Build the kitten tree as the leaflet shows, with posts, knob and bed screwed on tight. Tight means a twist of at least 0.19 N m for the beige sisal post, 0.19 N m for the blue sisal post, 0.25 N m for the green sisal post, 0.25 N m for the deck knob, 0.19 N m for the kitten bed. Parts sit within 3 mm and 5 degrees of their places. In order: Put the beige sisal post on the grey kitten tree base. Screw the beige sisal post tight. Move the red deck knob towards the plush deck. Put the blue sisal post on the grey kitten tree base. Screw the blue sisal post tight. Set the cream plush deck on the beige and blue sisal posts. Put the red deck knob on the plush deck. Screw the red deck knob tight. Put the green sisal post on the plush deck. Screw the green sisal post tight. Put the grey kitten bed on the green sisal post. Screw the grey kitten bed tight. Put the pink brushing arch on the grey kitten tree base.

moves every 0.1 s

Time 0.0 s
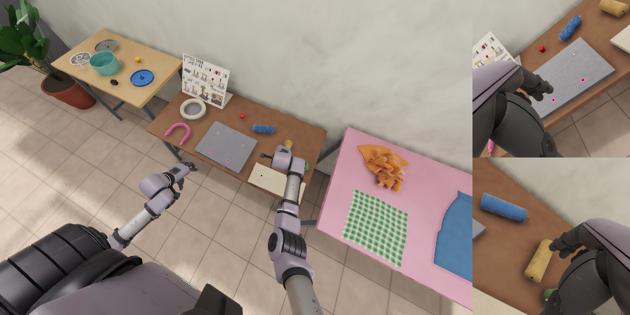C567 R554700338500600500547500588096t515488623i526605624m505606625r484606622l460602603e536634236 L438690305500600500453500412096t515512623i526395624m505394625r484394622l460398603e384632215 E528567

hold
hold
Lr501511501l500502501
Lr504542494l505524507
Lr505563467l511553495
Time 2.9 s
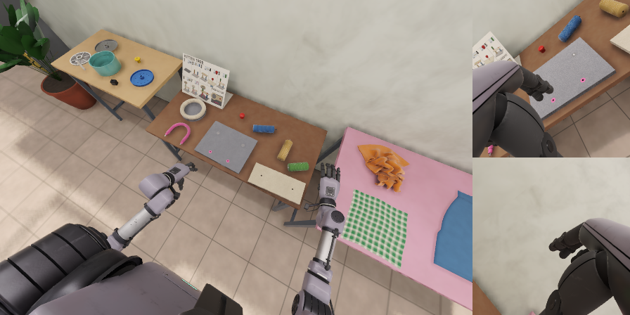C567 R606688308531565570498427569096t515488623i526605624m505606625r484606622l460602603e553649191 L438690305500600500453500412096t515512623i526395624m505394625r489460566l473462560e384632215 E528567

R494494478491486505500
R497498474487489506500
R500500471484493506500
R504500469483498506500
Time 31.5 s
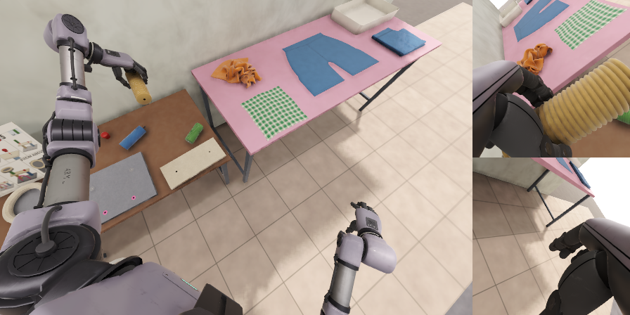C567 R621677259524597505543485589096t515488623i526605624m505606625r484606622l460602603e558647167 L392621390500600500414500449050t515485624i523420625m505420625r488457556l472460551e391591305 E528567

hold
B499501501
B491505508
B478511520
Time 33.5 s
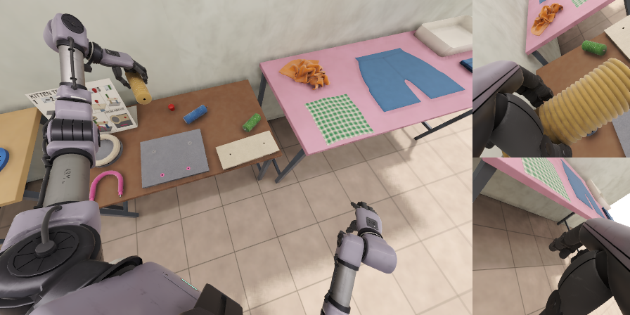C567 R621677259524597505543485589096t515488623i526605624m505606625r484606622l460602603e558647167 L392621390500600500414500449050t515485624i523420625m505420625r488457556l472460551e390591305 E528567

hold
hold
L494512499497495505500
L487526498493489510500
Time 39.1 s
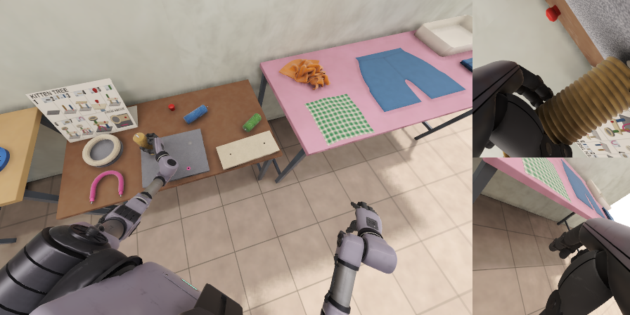C567 R621677259524597505543485589096t515488623i526605624m505606625r484606622l460602603e558647167 L374689355403501523477499403049t515485624i523420625m505420625r488457556l472460551e402643254 E528567

hold
L500501500500499501500
L500502500501499501500
L500502500
L500502500
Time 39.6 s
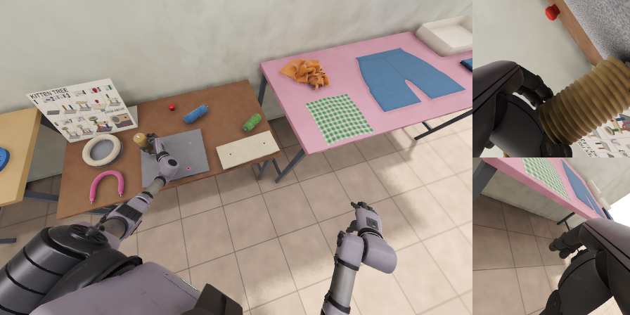C567 R621677259524597505543485589096t515488623i526605624m505606625r484606622l460602603e558647167 L374689355402500522478500402049t515485624i523420625m505420625r488457556l472460551e403644254 E528567

L499503500
L500503500
hold
L500501500
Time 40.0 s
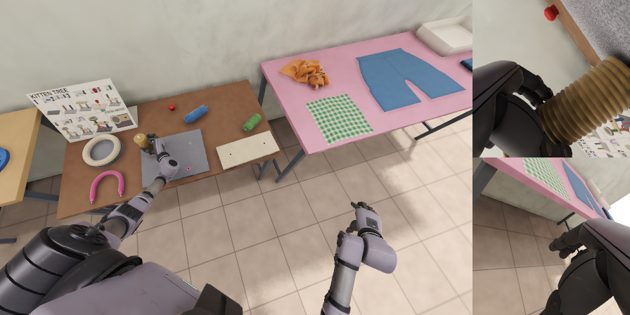C567 R621677259524597505543485589096t515488623i526605624m505606625r484606622l460602603e558647167 L374690355402499522478500402049t515485624i523420625m505420625r488457556l472460551e403644255 E528567

hold
hold
L500500500500504500500
L499500499500509500500
L499500498500515500500
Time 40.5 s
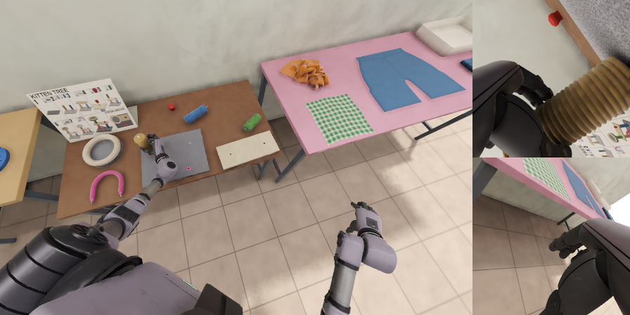C567 R621677259524597505543485589096t515488623i526605624m505606625r484606622l460602603e558647167 L374690355405500531469500405049t515485624i523420625m505420625r488457556l472460551e401643253 E528567

L499500497500521500500
L498500497500526500500
L498500497500529500500
L497500497500530500500
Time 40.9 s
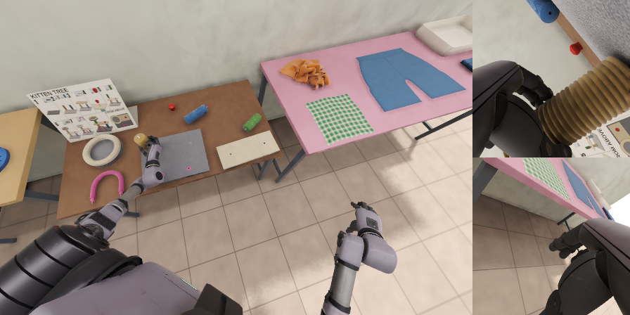C567 R621677259524597505543485589096t515488623i526605624m505606625r484606622l460602603e558647167 L374690354423499564436500423050t515485624i523420625m505420625r488457556l472460551e386636247 E528567

L497500497500530500500
L497500498500530500500
L497500498500529500500
L497500499499525500500
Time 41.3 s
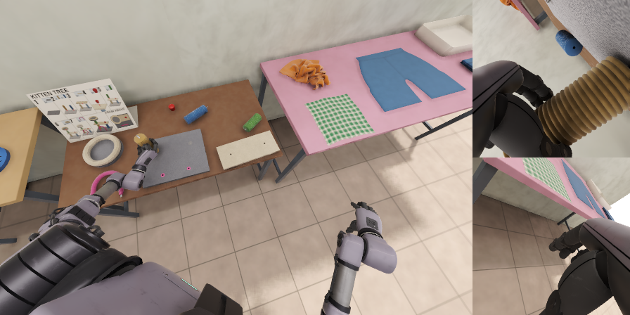C567 R621677259524597505543485589096t515488623i526605624m505606625r484606622l460602603e558647167 L373690354457499590410500457049t515485624i523420625m505420625r488457556l472460551e375626251 E528567

L498500499499520500500
L499500500499512499500
hold
L501501500500500500500
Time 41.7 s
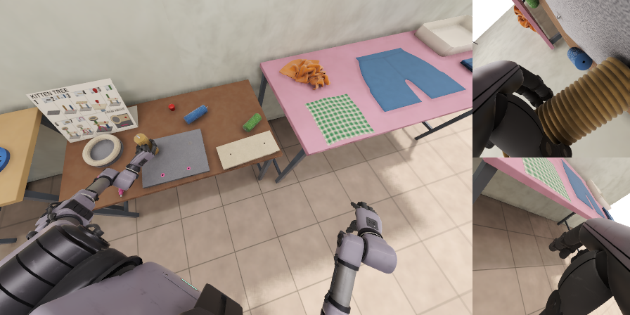C567 R621677259524597505543485589096t515488623i526605624m505606625r484606622l460602603e558647167 L373690354471500596404500471049t515485624i523420625m505420625r488457556l472460551e374623255 E528567

hold
hold
L501498500
L501496500
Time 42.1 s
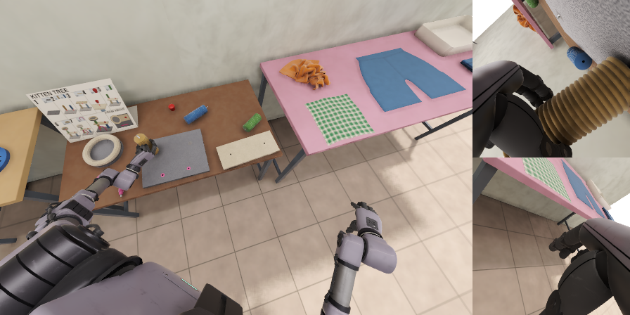C567 R621677259524597505543485589096t515488623i526605624m505606625r484606622l460602603e558647167 L373690354470500595405500470050t516485624i523420625m505420625r488457556l472460551e374623255 E528567

hold
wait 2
Lt502469492i499516497m500516496
Lt500489499i500505500m500505500
Lt500501500i500499500m500499500
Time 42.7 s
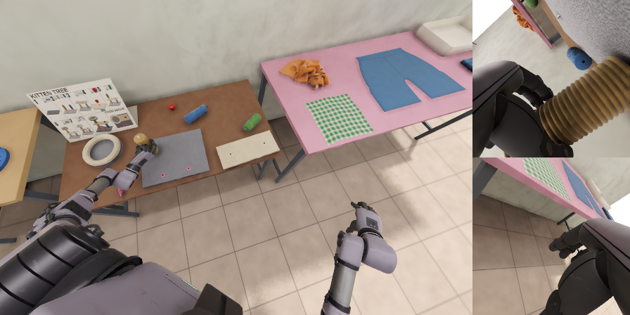C567 R621677259524597505543485589096t515488623i526605624m505606625r484606622l460602603e558647167 L373690354470500595405499470051t517486624i524420626m505420626r488457556l472460551e373623255 E528567

hold
Lt499500500i500499500
Li500499500m500499500
Lt499502500i500497500m500497500
Lt499506499i501494500m500494500r500501503l500501502
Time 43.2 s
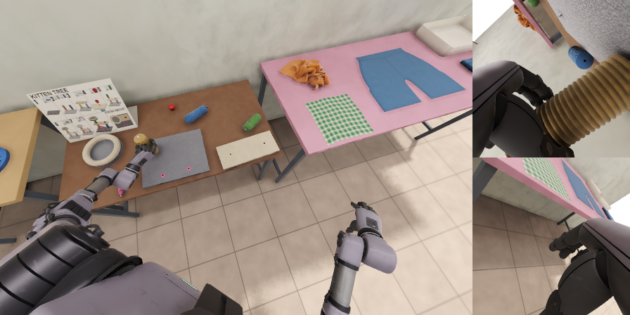C567 R621677259524597505543485589096t515488623i526605624m505606625r484606622l460602603e558647167 L373689354470500595405500470055t516488625i524418625m505418625r488457556l472460551e373623255 E528567

Lt499510499i501491500m500491500r500502506l501502505
Lt499510500i501490500m500489500r500502507l501503506
Lt500507501i501491500m500491500r500501506l500501505
Li500496500m500496500r500501504l500500504
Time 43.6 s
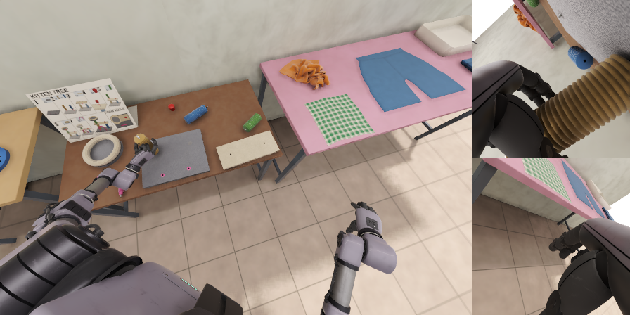C567 R621677259524597505543485589096t515488623i526605624m505606625r484606622l460602603e558647167 L373689354470500595405500470079t515500624i525406626m505406625r489460563l473463557e373623255 E528567

Lt500501500r500500503
Li500502500m500501500
hold
Lm500501500
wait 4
L501500498
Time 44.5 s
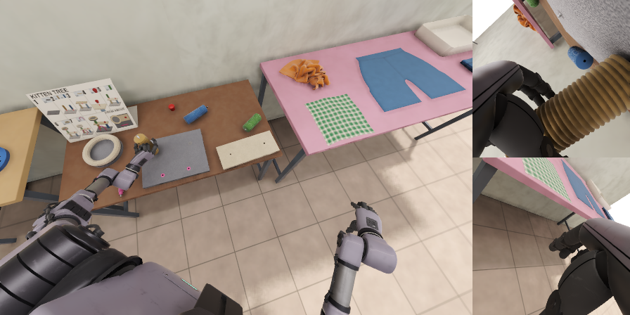C567 R621677259524597505543485589096t515488623i526605624m505606625r484606622l460602603e558647167 L373689354470500595405500470079t515501624i525406626m505406625r489460566l473462559e373623254 E528567

L504501486
L507500475501500499500
L507484480504498494500
L504465496508495488500
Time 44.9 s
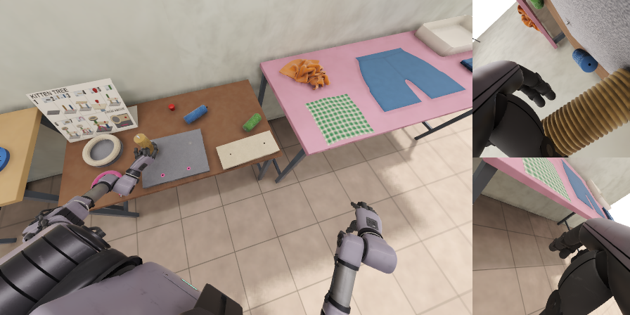C567 R621677259524597505543485589096t515488623i526605624m505606625r484606622l460602603e558647167 L376687347469499595405504469079t515501624i525406626m505406625r489460566l473462559e370621248 E528567

L499454513510494484500
L495452521511493482500
L493452523511492481500
L491452522511492479500
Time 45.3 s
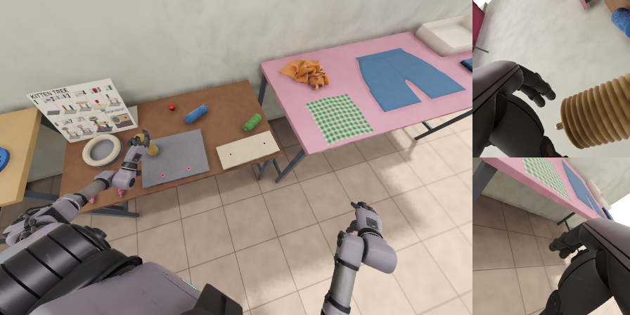C567 R621677259524597505543485589096t515488623i526605624m505606625r484606622l460602603e558647167 L374667354458495591414533462079t515501624i525406626m505406625r489460566l473462559e366615249 E528567

L488451523511491477500
L484452522511489475500
L481455520511489473500
L479460518511488473500
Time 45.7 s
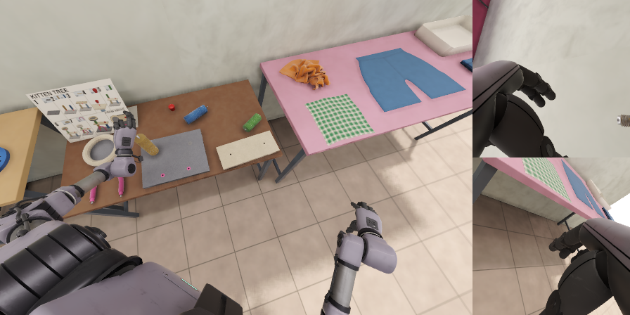C567 R621677259524597505543485589096t515488623i526605624m505606625r484606622l460602603e558647167 L367648363444500583438566458079t515501624i525406626m505406625r489460566l473462559e363610253 E528567

L476466516511488473500
L475472513510488473500
L474477510510488472500
L474482508510487472500
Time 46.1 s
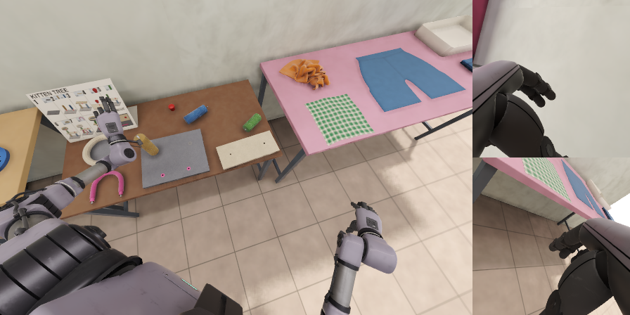C567 R621677259524597505543485589096t515488623i526605624m505606625r484606622l460602603e558647167 L356636368434515573478589461079t515501624i525406626m505406625r489460566l473462559e363608257 E528567

L474487507509487472500
L475491505509487473500
L475496503509487473500
L476500501509486472500
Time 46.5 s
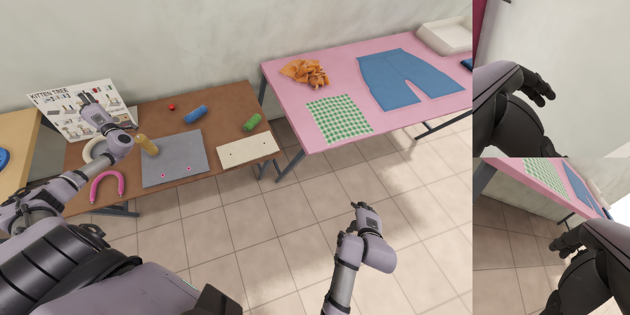C567 R621677259524597505543485589096t515488623i526605624m505606625r484606622l460602603e558647167 L345633370431535564522594473079t515501624i525406626m505406625r489460566l473462559e364608260 E528567

L479504500509486473500
L481508499508486472500
L484512498508486472500
L488514497507486473500
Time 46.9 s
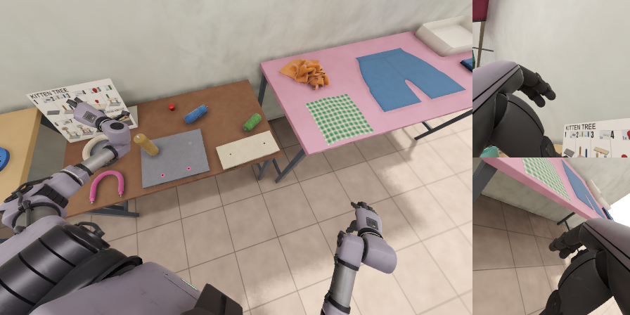C567 R621677259524597505543485589096t515488623i526605624m505606625r484606622l460602603e558647167 L337637369437553557558581489079t515501624i525406626m505406625r489460566l473462559e366608264 E528567

L493517496506485473500
L497519496505485472500
L502522495504485471500
L506522494502485472500
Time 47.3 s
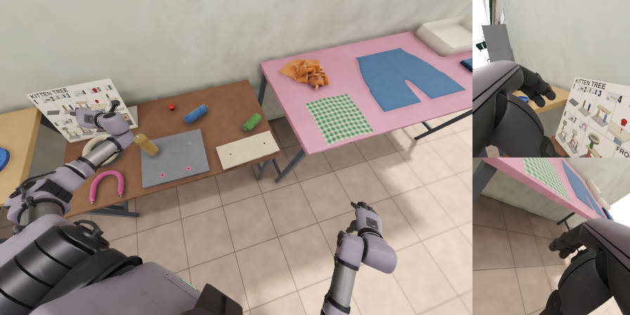C567 R621677259524597505543485589096t515488623i526605624m505606625r484606622l460602603e558647167 L336647367454574550588546514079t515501624i525406626m505406625r489460566l473462559e367608267 E528567

L512523493501486472500
L518524493499486472500
L525523492497487472500
L532522491496487471500
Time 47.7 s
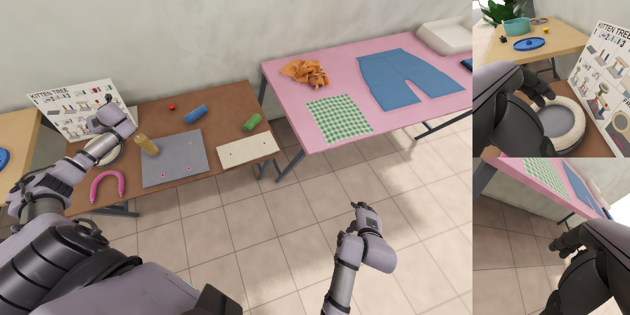C567 R621677259524597505543485589096t515488623i526605624m505606625r484606622l460602603e558647167 L344658363478588542594507533079t515501624i525406626m505406625r489460566l473462559e367606271 E528567

L538520489494488472500
L542517487492489472500
L544514486490491474500
L542513486490493477500
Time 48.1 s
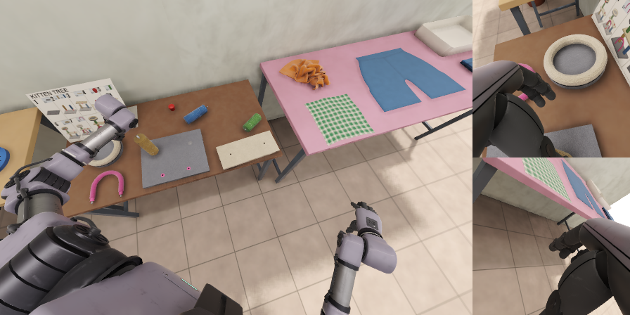C567 R621677259524597505543485589096t515488623i526605624m505606625r484606622l460602603e558647167 L361665359506594534585478547079t515501624i525406626m505406625r489460566l473462559e368604274 E528567

L530521490493496484500
L518530493495498490500
L509531496
L503526499
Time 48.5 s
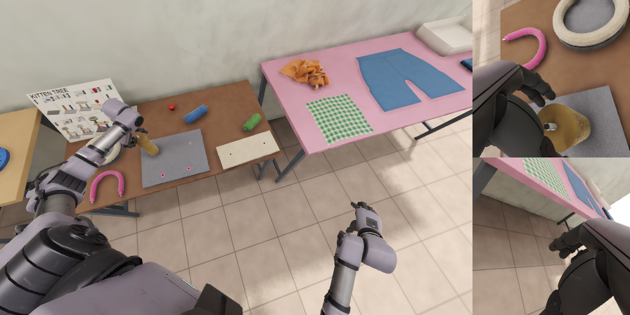C567 R621677259524597505543485589096t515488623i526605624m505606625r484606622l460602603e558647167 L373676354524594525576466555079t515501624i525406626m505406625r489460566l473462559e373612274 E528567

L500515500500500500500
L499505500
hold
hold
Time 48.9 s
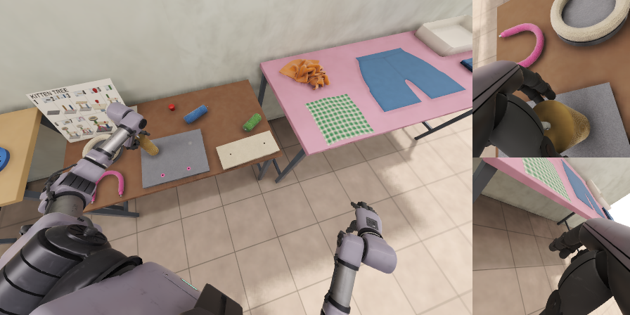C567 R621677259524597505543485589096t515488623i526605624m505606625r484606622l460602603e558647167 L373680354524594525576466555079t515501624i525406626m505406625r489460566l473462559e376616274 E528567

Lt500498500i500501500m500501500
Lt500495500i500504500m500505500
L500500500500501500500t500495500
Lt500495500i500504500m500505500
Lt500495500i500504500m500505500
